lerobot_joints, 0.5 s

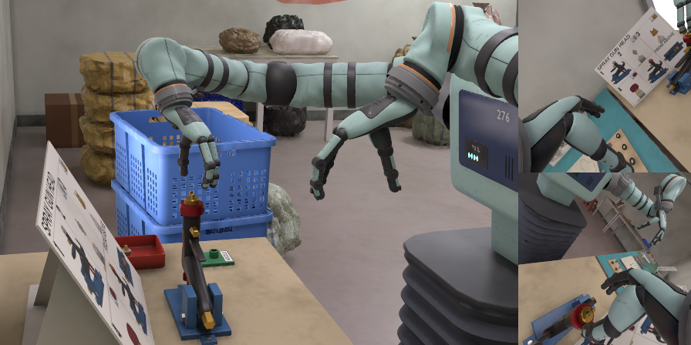R joints 79 48 -48 69 -105 115 70, 542 -156 1027, 0 -1 -100, -37 93 -1, 61, tips 13 3 104, 20 76 105, 5 76 105. L joints 83 80 -44 135 114 -112 111, 419 201 1111, 0 0 -100, -100 0 0, 81, tips 13 10 103, 18 -89 104, 3 -90 105. Torso joints 240. Base. Camera 762 948 1350, -27 -92 -27, -96 27 4
{"right_j1.pos": 79.4, "right_j2.pos": 47.9, "right_j3.pos": -48.2, "right_j4.pos": 69.3, "right_j5.pos": -105.0, "right_j6.pos": 115.1, "right_j7.pos": 69.9, "right_grip.pos": 75, "right_thumb_x.pos": 12.6, "right_thumb_y.pos": 2.6, "right_thumb_z.pos": 103.9, "right_index_x.pos": 20.0, "right_index_y.pos": 76.0, "right_index_z.pos": 105.4, "right_middle_x.pos": 5.1, "right_middle_y.pos": 75.8, "right_middle_z.pos": 105.2, "left_j1.pos": 82.6, "left_j2.pos": 79.5, "left_j3.pos": -43.9, "left_j4.pos": 135.4, "left_j5.pos": 114.4, "left_j6.pos": -112.5, "left_j7.pos": 111.3, "left_grip.pos": 100, "left_thumb_x.pos": 12.7, "left_thumb_y.pos": 10.3, "left_thumb_z.pos": 103.3, "left_index_x.pos": 17.8, "left_index_y.pos": -89.0, "left_index_z.pos": 104.3, "left_middle_x.pos": 3.4, "left_middle_y.pos": -89.5, "left_middle_z.pos": 105.3, "t1.pos": 239.5, "forward.pos": 0.0, "left.pos": 0.0, "turn_left.pos": 0.0}

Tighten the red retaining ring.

{"right_j1.pos": 79.0, "right_j2.pos": 53.0, "right_j3.pos": -42.0, "right_j4.pos": 86.5, "right_j5.pos": -102.1, "right_j6.pos": 115.8, "right_j7.pos": 84.6, "right_grip.pos": 76, "right_thumb_x.pos": 12.6, "right_thumb_y.pos": 2.6, "right_thumb_z.pos": 104.9, "right_index_x.pos": 19.9, "right_index_y.pos": 76.0, "right_index_z.pos": 105.3, "right_middle_x.pos": 5.1, "right_middle_y.pos": 75.2, "right_middle_z.pos": 105.2, "left_j1.pos": 82.6, "left_j2.pos": 79.5, "left_j3.pos": -44.0, "left_j4.pos": 135.3, "left_j5.pos": 114.4, "left_j6.pos": -112.4, "left_j7.pos": 111.3, "left_grip.pos": 100, "left_thumb_x.pos": 12.7, "left_thumb_y.pos": 10.3, "left_thumb_z.pos": 103.3, "left_index_x.pos": 17.8, "left_index_y.pos": -89.0, "left_index_z.pos": 104.3, "left_middle_x.pos": 3.4, "left_middle_y.pos": -89.5, "left_middle_z.pos": 105.3, "t1.pos": 239.5, "forward.pos": -0.1, "left.pos": 0.1, "turn_left.pos": 0.0}
